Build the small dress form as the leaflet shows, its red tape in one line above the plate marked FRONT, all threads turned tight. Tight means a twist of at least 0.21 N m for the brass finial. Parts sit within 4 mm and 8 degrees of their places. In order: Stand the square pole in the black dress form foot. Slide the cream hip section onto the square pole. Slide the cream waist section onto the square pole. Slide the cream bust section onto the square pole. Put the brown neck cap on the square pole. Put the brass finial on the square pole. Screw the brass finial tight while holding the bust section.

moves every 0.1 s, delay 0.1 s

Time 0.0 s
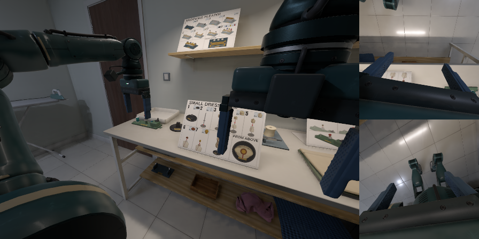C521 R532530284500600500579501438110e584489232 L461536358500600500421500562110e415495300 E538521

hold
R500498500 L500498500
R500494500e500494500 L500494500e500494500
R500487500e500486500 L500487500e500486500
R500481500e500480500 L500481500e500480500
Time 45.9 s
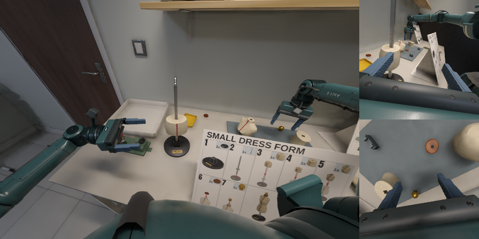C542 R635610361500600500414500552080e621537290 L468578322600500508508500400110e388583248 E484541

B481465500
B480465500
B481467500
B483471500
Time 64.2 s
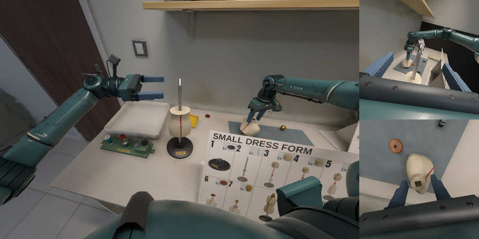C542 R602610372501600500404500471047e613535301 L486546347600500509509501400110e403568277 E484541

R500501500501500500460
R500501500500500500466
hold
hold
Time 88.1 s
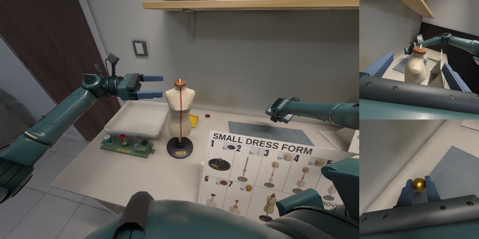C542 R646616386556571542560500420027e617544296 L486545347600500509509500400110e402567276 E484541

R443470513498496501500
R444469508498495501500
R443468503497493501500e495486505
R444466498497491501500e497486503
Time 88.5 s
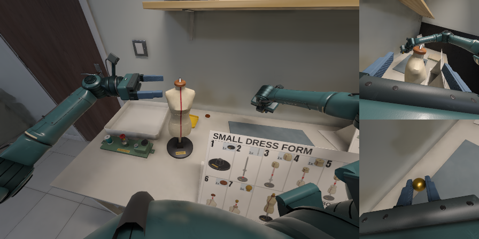C542 R622604391552573544565499424027e614540299 L486545347600500509509500400110e402567276 E484541

R444465495497491502500e498486501
R445465493496489502500
R445463492496487502500
R445462490496486502500
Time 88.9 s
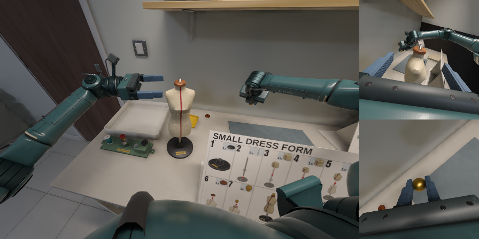C542 R601591389545576547575497433027e613534300 L486545347600500509509500400110e402567277 E484541

R446461489496484503500
R447461489496483503500
R447460488497482503500
R446461487498481502500e492484505
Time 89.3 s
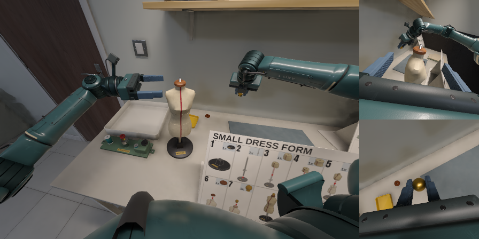C542 R576573384529581552589497455027e611530302 L486545347600500509509500400110e402567277 E484541

R446462485498479502500e491483505
R445464483499477502500e491483504
R444466481501476502500
R443468478503474502500 L500500500
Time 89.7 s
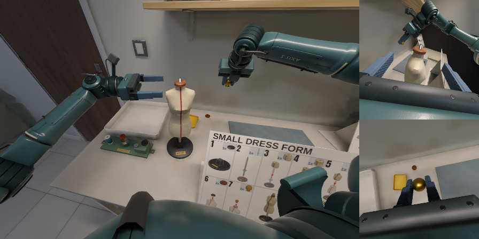C542 R553557378510582556599499485027e608523303 L486545347600500509509500400110e402567277 E484541

R443469476504472503500
R443470473505471503500
R442472471505470503500
R441472470506470502500e489488505
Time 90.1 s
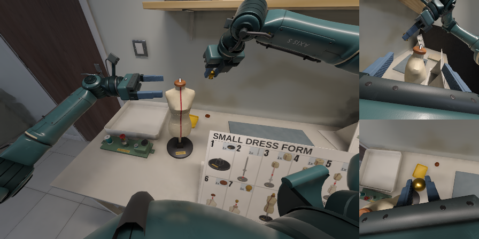C542 R529544367483578560597502525027e605519305 L486545347600500509509500400110e402567277 E484541

R442473471506470502500e487487506
R445474471506471503500e486490507
R452478474505475503500e486493508
R468491483503483502500e491498506
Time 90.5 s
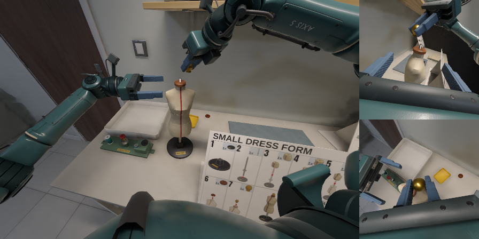C542 R508534356459573555581501559027e600514307 L486545347600500509509500400110e402567277 E484541

R484505492501492501500
R495508498500497501500
hold
R501500500
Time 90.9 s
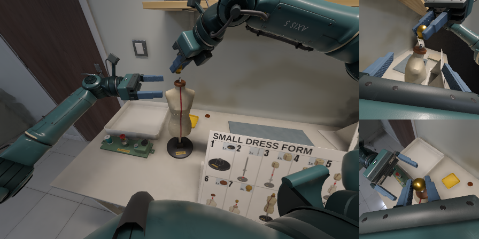C542 R499533352449570550570500571027e597514309 L486545347600500509509500400110e402567276 E484541

hold
R501501500
R503504497
R505506495
R505507496
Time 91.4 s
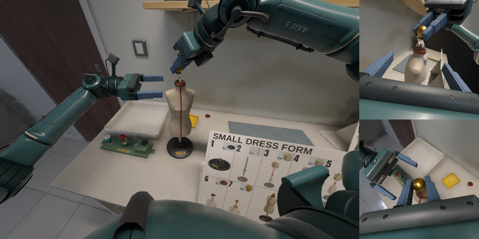C542 R499534351449570550570500571027e598514309 L486545347600500509509500400110e402567276 E484541

R502506499
R501505500
R500504500
R500505500
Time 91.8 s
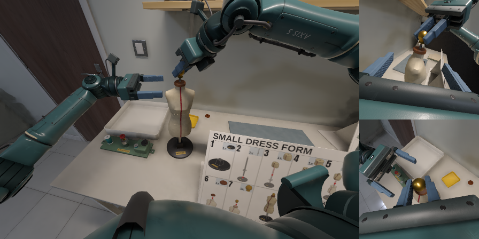C542 R500536350449570550570500571027e599516308 L486545347600500509509500400110e402567276 E484541

R500505500
hold
hold
hold
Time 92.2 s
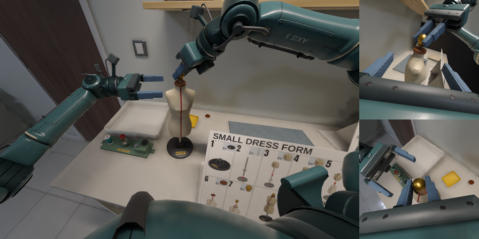C542 R501538350449570550570500571027e600517309 L486545347600500509509500400110e402567277 E484541

hold
hold
R499499499
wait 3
R500502500
R500504500
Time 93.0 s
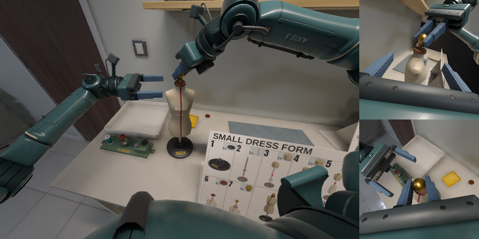C542 R500538350449570550570500571027e599516309 L486545347600500509509500400110e402567277 E484541

hold
hold
hold
R500501500500500500515
hold
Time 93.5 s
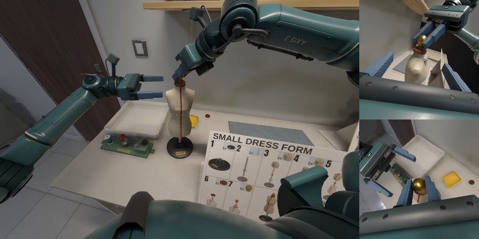C542 R500539350449570550570500571027e600517309 L486545347600500509509500400110e402567277 E484541

hold
hold
hold
hold
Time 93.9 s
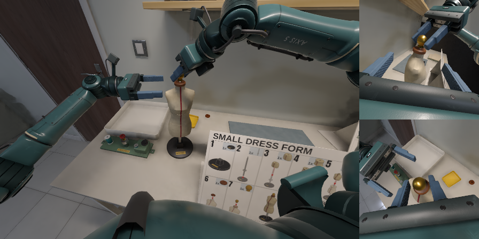C542 R500539350449570550570500571042e600517309 L486545347600500509509500400110e402567277 E484541

R500500500499500499500
R500501500497500497500
R500501500495500494500
R501501500492500491500
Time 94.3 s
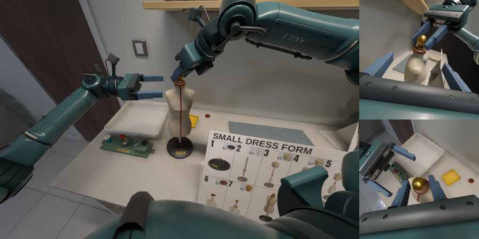C542 R500539350451573548570500571042e599516309 L486545347600500509509500400110e402567277 E484541

R501502500489500489500
R501502500487500487500
R501502499487500486500
R501502499487500486500
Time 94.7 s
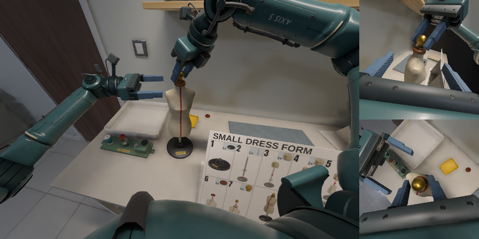C542 R501540350464587534570500572042e591512312 L486545347600500509509500400110e402567277 E484541

R501502499487501487500e473486506
R501501499487501487500
R501500499488500486500
R501501499488500487500
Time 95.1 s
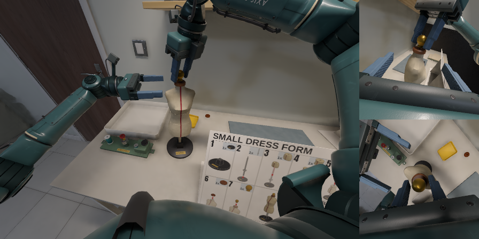C542 R501540349482597517570500571042e580507315 L486545347600500509509500400110e402567277 E484541

R501501499489500488500
R501500499491500490500
R501500499493500493500
hold
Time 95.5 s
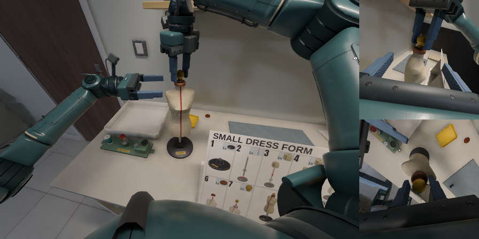C542 R502540349498600502570500572042e569505317 L486545347600500509509500400110e402567277 E484541

R501500500499500499500
hold
hold
R500500500500500500460 L500511500
R500500499500504500460 L500524499
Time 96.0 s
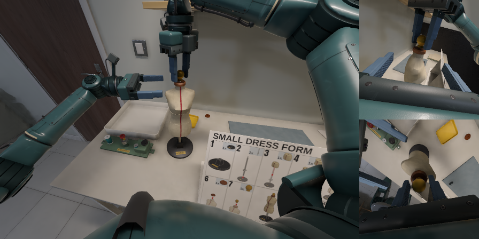C542 R502541349500600500570500572042e567505318 L486545347600500509509500400110e402567277 E484541

R500500499500523500460 L500536499
R500500500501543500500 L500541499
R500500500501553500500e500490495 L500544499
R501500500500556500500 L502542498
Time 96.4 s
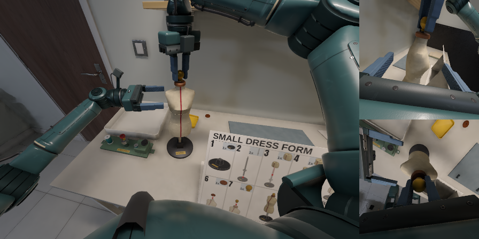C542 R502541349500600500589500547027e567504317 L486558347600500509509500400110e403574274 E484541

R500500500500556500500 L511533499
R500500500500556500500e499490494 L521523501
R500500500500556500500 L533512503
R501500500500557500500 L538505503e518500511
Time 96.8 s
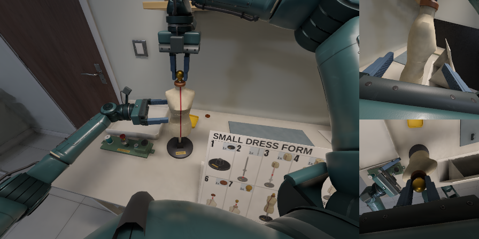C542 R502541348500600500595500469027e567500315 L490572346600500509509500400110e408580272 E484541

R501500501500557500500 L535500503
R501500500500556500500e498489493 L525499503
R500500500500556500500 L514500501
R500500500501556500500
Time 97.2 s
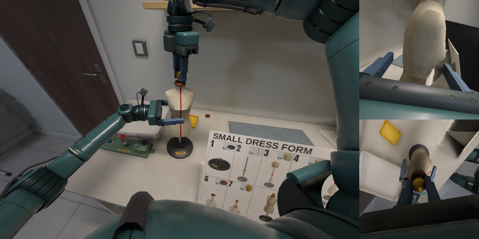C542 R502541349500600499542500409027e566496312 L504573348600500509509500400110e415580277 E484541

R500500500500556500500 L500500500
R500500500500556500500e495488492
R500500501501556500500
R500500500501556500500
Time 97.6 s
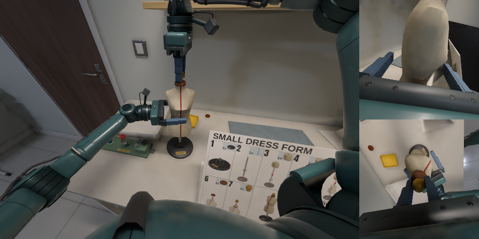C542 R502541349499600499463499407027e565492309 L505573348600500509509500400110e416580277 E484541

R500500500500556500500
R500500500500556500500
R500500501500557499500e497495496
R500500500500556499500e499500500
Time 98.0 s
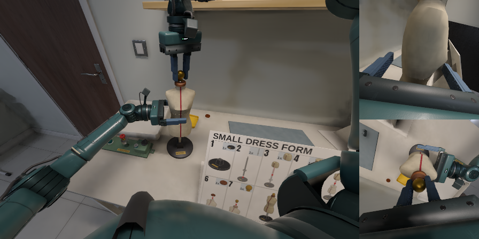C542 R502541349499600500412499453027e564487306 L505573348600500509509500400110e416580277 E484541

R501500500500556500500e501502501
R501500500501556500500e500499499
R500500500501556500500e499499499
R499500500500556500500e498498499
